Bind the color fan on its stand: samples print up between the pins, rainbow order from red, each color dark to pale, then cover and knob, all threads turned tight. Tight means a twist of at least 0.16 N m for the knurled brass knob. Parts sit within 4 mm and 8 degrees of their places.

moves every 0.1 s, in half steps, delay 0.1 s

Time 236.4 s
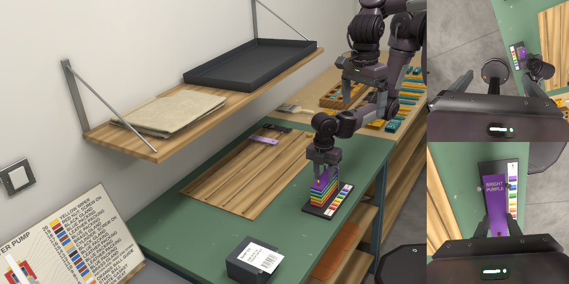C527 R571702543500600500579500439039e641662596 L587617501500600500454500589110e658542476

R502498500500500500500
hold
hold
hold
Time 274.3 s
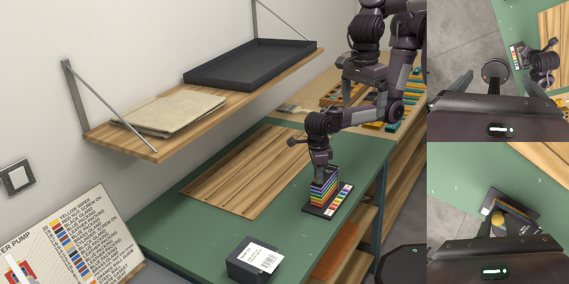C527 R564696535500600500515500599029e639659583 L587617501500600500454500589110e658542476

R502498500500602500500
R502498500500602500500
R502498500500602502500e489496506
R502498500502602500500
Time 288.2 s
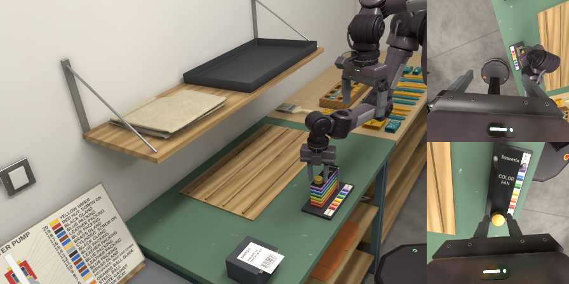C527 R564696535500600500596500472038e632658589 L587617501500600500454500589110e658541476

R502498500500398500500
R504500501500398500500
R504498501500398500500
R502498500500398500500
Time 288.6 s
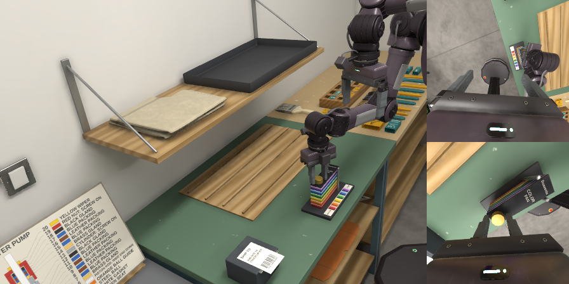C527 R564696535500600500588500548038e636659587 L587617501500600500454500589110e658542476

R502498498500398500500e511498476
R502498500500398500500
R504500501500398500500
R502498500500406500500
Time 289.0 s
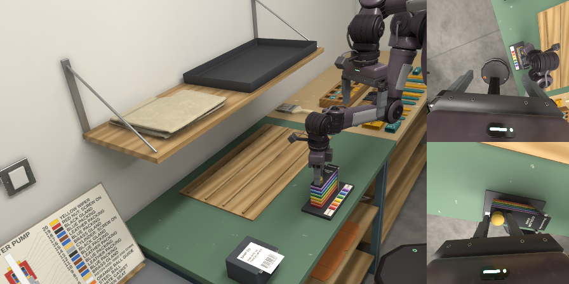C527 R564696535500600500528500596038e639659584 L587617501500600500454500589110e658542476

R502498500500442500500
R502498498500480500500
hold
hold
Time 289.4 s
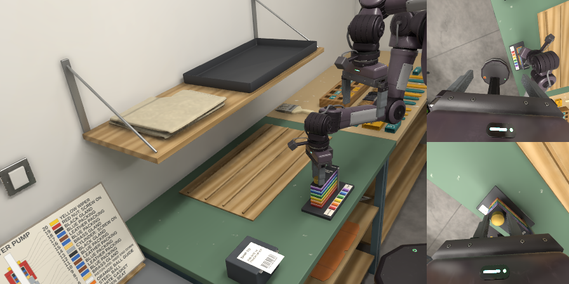C527 R564696535500600500482500598038e639659582 L587617501500600500454500589110e658542476

R504498501500502500462
hold
hold
hold
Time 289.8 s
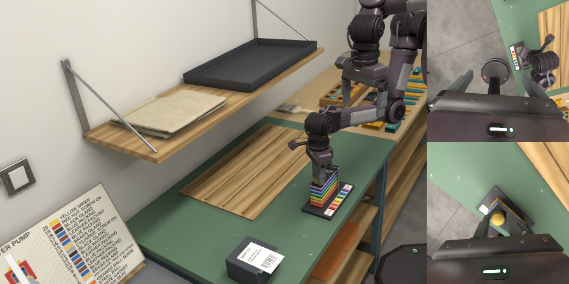C527 R564696535500600500483500599038e639659582 L587617501500600500454500589110e658542476

hold
hold
R502498500500506500500
R502498500500542500500
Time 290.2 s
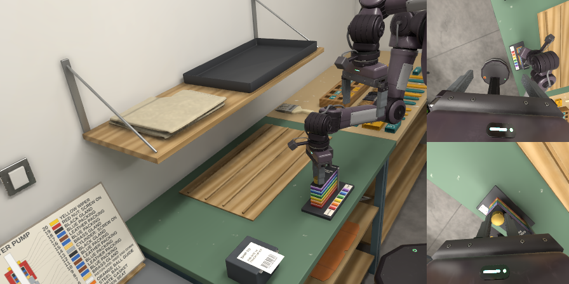C527 R564696535500600500483500599029e639659582 L587617501500600500454500589110e658542476

R502498500500582500500
R502500500500600500500
R502500500500602500500
R502500500500602500500
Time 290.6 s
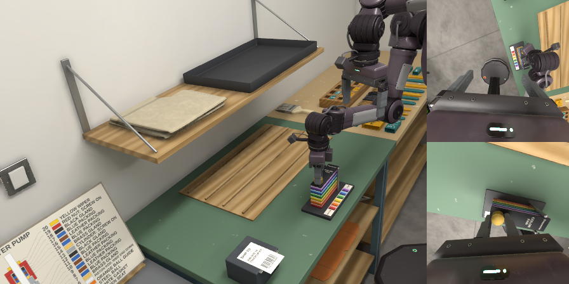C527 R564696534500600500543500590029e638659584 L587617501500600500454500589110e658542476

R502500502500602500500
R502500502502602500500
R502500502502604500500
R502500502500604500500
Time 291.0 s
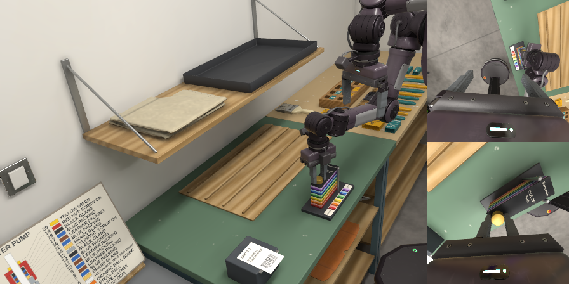C527 R564696534500600500594500533029e636659587 L587617500500600500454500589110e658542476

R502500502500602500500
R504500503502602500500
R504500503502602500500
R504500503500602500500
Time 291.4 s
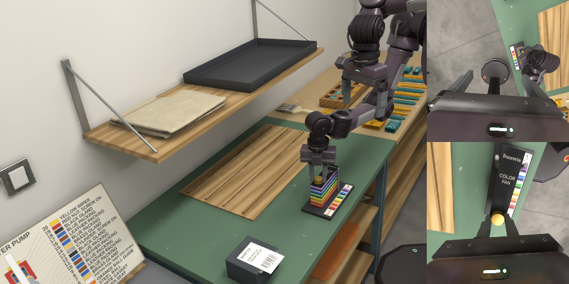C527 R564696534500600500590500456029e632658589 L587617500500600500454500589110e658542476

R504500503500602500500
R504500503502602500500e480492496
R504500503502594500500
R504500501500558500500
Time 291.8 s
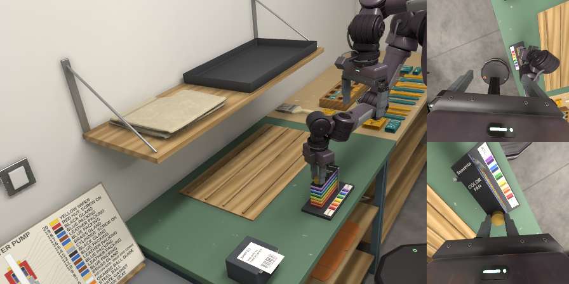C527 R564696534500600500534500406029e628657590 L587617500500600500454500589110e658542476

R504498501500520500500
hold
hold
R504498501500498500510
R504498501500498500509
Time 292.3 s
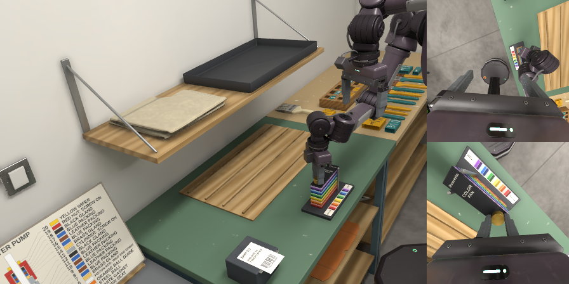C527 R564696534500600500517500401029e627656590 L586617500500600500454500589110e658542476

hold
hold
R502498500500476500500
R502498500502434500500
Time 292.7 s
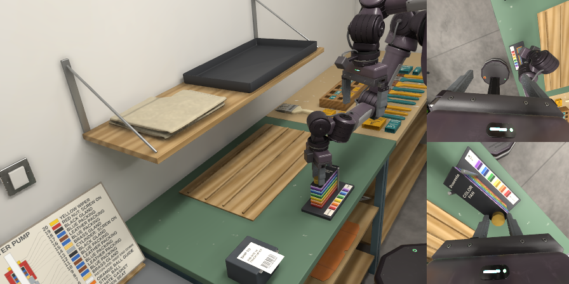C527 R564696535500600500519500402038e627656590 L587617501500600500454500589110e658542476

R502498498502406500500
R502498498500398500500
R504498499498398500500
R502498500500396500500
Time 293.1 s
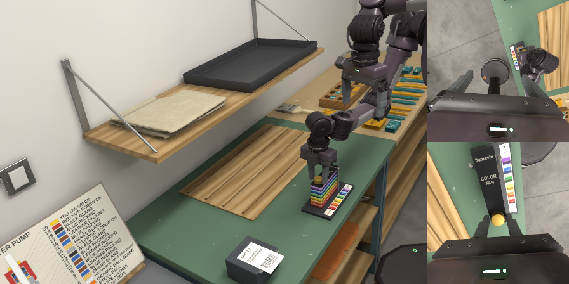C527 R564696534500600500578500437038e630657590 L586617501500600500454500589110e658542476

R502500500500396500500
R502498500500398500500
R504498501500400500500
R504498501500398500500
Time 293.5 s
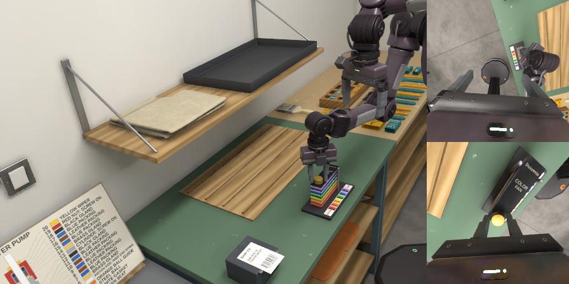C527 R564696535500600500599500511038e634659588 L587617501500600500454500589110e658542476

R502498500500398500500
R502498498500398500500
R502498498500398500500
R502498500500398500500
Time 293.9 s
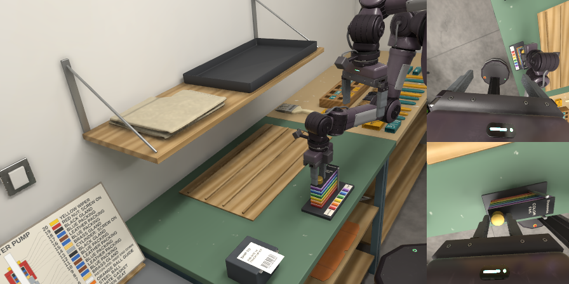C527 R564696534500600500563500578038e637659586 L587617501500600500454500589110e658542476

R502498500500398500500
R502500500500398500500
R502498500500422500500
R504498501500464500500
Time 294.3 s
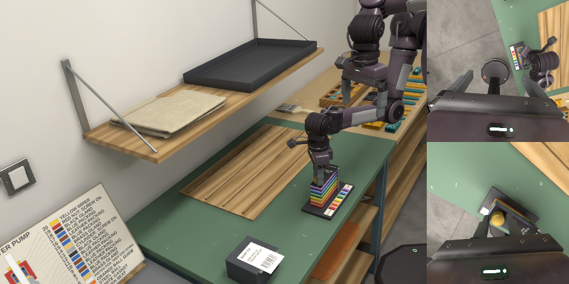C527 R564696535500600500491500600038e639659583 L587617501500600500454500589110e658542476

hold
R502498500500500500500
R502498500
hold
R502498500500500500462
R502498500
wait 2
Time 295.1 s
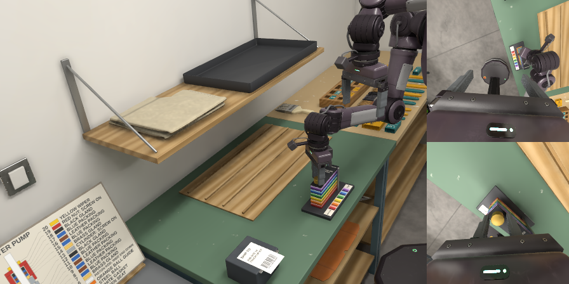C527 R564696535500600500482500598038e639659582 L587617501500600500454500589110e658542476

hold
hold
R504498501500524500500
R504498501500566500500
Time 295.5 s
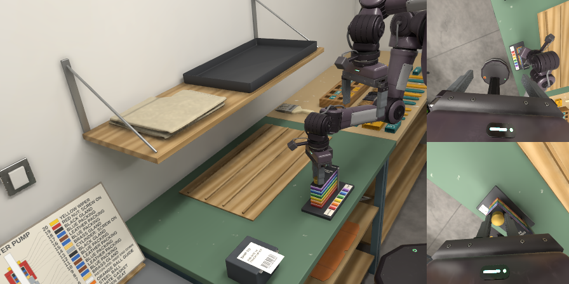C527 R564696535500600500482500598029e639659582 L587617500500600500454500589110e658542476

R504498501500594500500
R504498501500602500500
R504498501502602500500
R502498500502602500500
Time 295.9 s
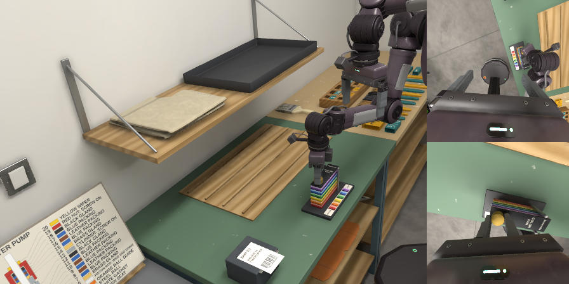C527 R564696535500600500543500590029e638659585 L586617501500600500454500589110e658542476

R502498500500602500500e489496502
R502498500500602500500
R502498500500602500500
R502500500500602500500
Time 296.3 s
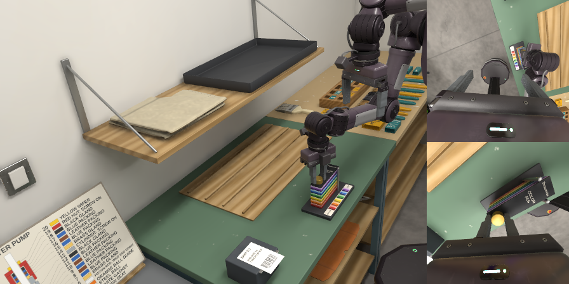C527 R564696535500600500594500533029e636659587 L587617501500600500454500589110e658541476

R502500500500602500500
R502500500502602500500
R502500500502604500500
R502498500500602500500
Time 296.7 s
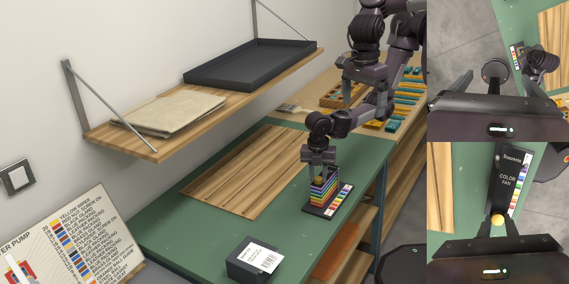C527 R564696535500600500590500457029e632658589 L587617501500600500454500589110e658542476

R502498500500602500500
R502498500500602500500
R502498500500578502500
R502498500500538502500
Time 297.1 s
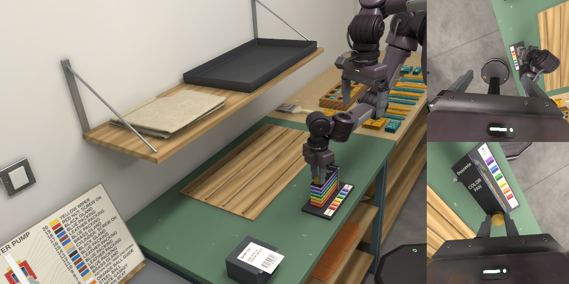C527 R564696534500600500533500406029e627656590 L587617501500600500454500589110e658542476

R502498500500510500500
hold
hold
R502498500500498500510
R502498500500498500509
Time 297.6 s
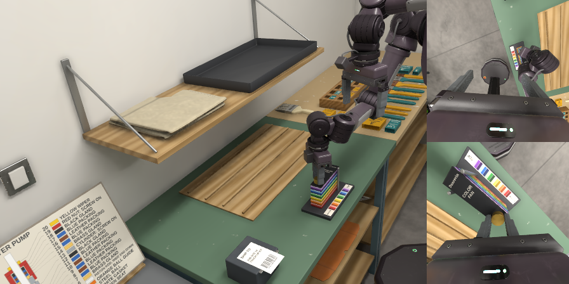C527 R564696534500600500517500401029e626656590 L587617501500600500454500589110e658542476

hold
hold
R504498501500478500500
R504498501500436500500
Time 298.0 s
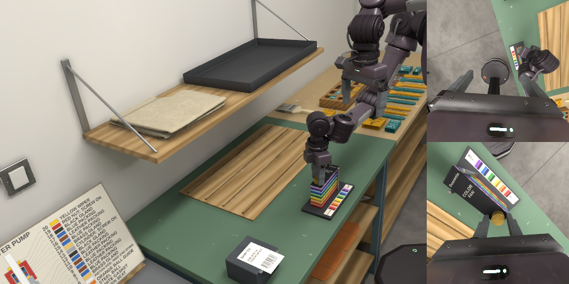C527 R564696534500600500518500402039e626656590 L586617501500600500454500589110e658542476

R504498501500406500500
R502498498500398500500
R502500498500398500500
R502498500500398500500
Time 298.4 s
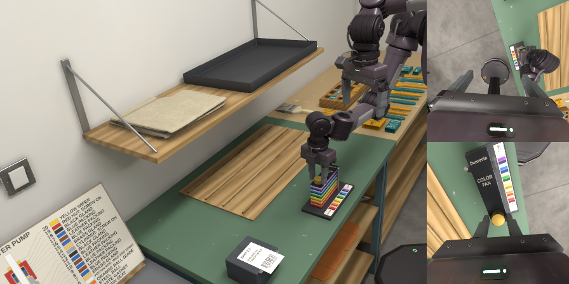C527 R564696535500600500571500430038e630657589 L587617501500600500454500589110e658541476

R502498500500398502500
R504498501500398500500
R504498501500398500500
R502498500498398500500
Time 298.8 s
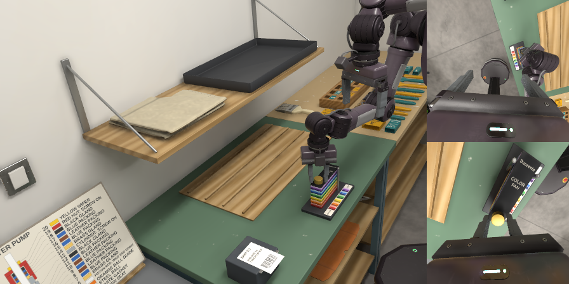C527 R564696535500600501600500501038e634659589 L587617501500600500454500589110e658542476

R502498500500398500500
R502498500500398500500
R502498498500398500500
R502498498500398500500
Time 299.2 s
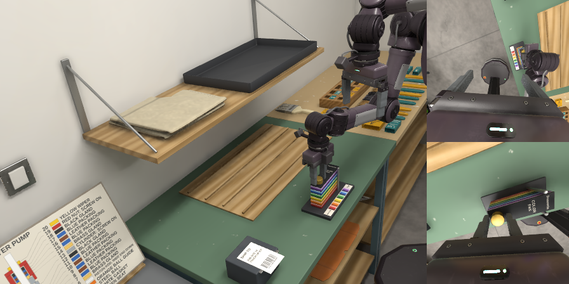C527 R564696535500600500570500572038e637659586 L587617501500600500454500589110e658542476

R504498501500398500500e505496476
R504500501500398500500
R502500500500422500500
R502498500500464500500
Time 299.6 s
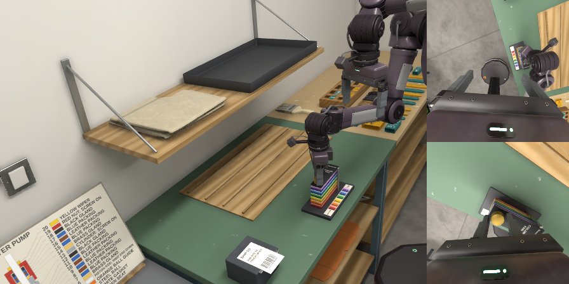C527 R564697535500600500499500600038e639659583 L587617501500600500454500589110e658541476

hold
R502498500500500500500
R502498500
R502498500500500500462
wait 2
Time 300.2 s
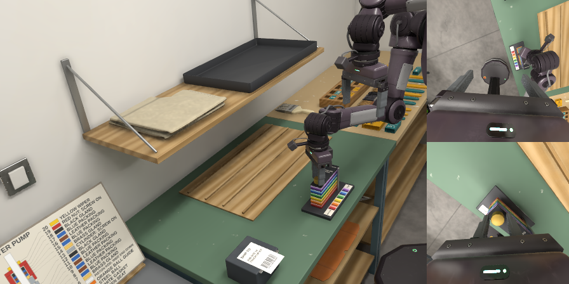C527 R564697535500600500482500598038e639659582 L587617501500600500454500589110e658541476

hold
hold
hold
R502498500500524500500
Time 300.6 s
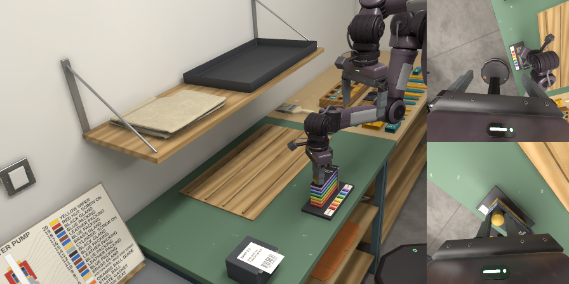C527 R564697535500600500482500598029e639659582 L587617501500600500454500589110e658541476

R502498500500566500500
R502498500500594500500
R502498500500602500500
R502498500502602500500
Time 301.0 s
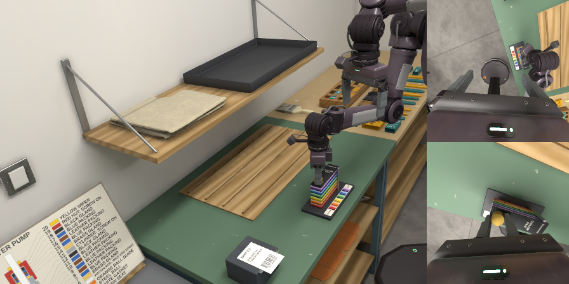C527 R564697535500600500534500594029e639659584 L587617501500600500454500589110e658541476

R502498500502602500500
R502498500500602502500
R502498500500602500500
R502498500500602500500
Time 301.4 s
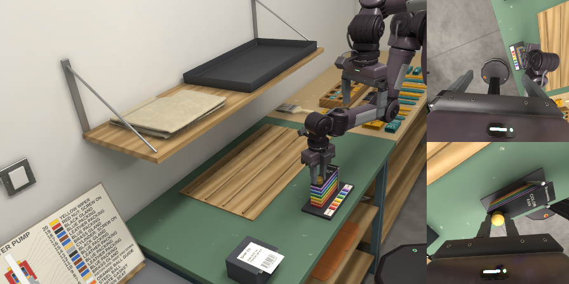C527 R564697535500600500591500542029e636659587 L587617501500600500454500589110e658541476

R502498500502602500500
R502498500502602500500
R502498500500602500500
R502498500500602500500e486494499
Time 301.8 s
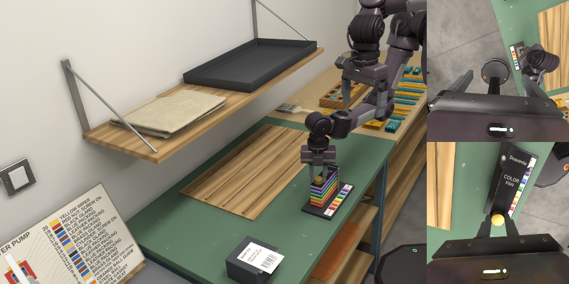C527 R564697534500600500594500466029e633658589 L587617501500600500454500589110e658541476

R502498500502602502500
R502498500502602502500
R502498500500602500500
R502498500500578500500
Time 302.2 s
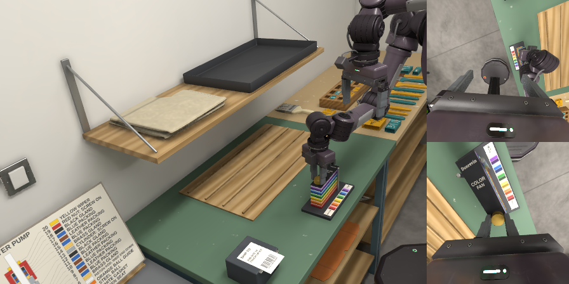C527 R564697534500600500543500409029e629657590 L587617501500600500454500589110e658542476

R502498500500538500500
hold
hold
R502498500500498500510
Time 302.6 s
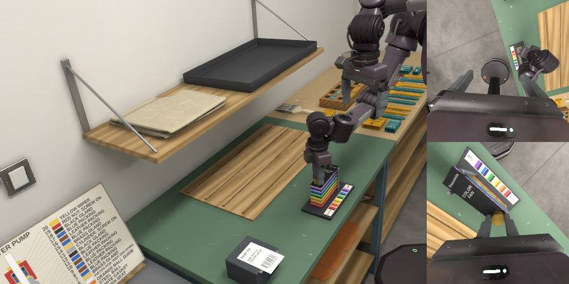C527 R564697534500600500517500401029e627656590 L587617501500600500454500589110e658542476

R502498500500498500509
hold
hold
R504498501500494500500
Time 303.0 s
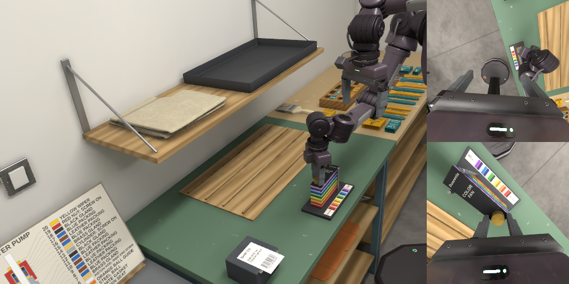C527 R564697534500600500518500402039e627656590 L586617501500600500454500589110e658542476

R504498501500456500500
R504498501500414500500
R504498499500396502500
R504498499500394502500
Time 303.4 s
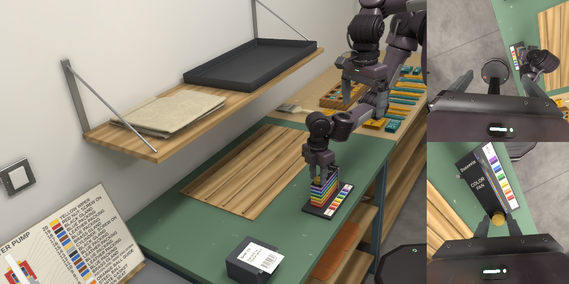C527 R564697535500600500558500418038e629657590 L587617501500600500454500589110e658542476

R502498500500394500500
R502500500500394500500
R502498500500394500500
R502498500500394500500
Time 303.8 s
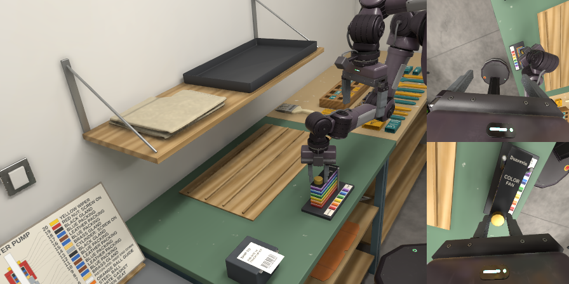C527 R564697535500600500599500486038e633658589 L587617501500600500454500589110e658542476

R502498500500394500500
R502498500500394500500
R502498500500394500500
R504498499500394500500
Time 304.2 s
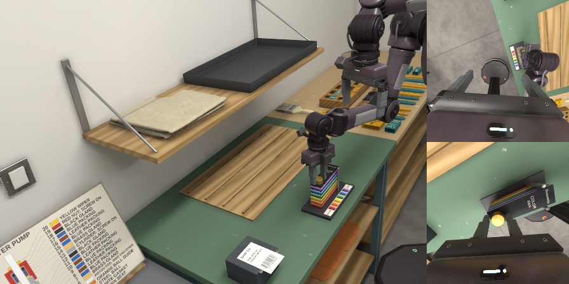C527 R564697535500600500578500563038e636659587 L587617501500600500454500589110e658542476

R504498499500394500500
R502498500500394500500
R502498500500394500500
R502498500500402500500
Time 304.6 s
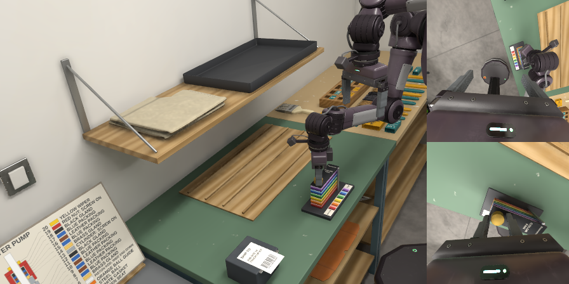C527 R564697535500600500508500600038e639659584 L587617501500600500454500589110e658542476

R502498500500438500500
hold
hold
hold
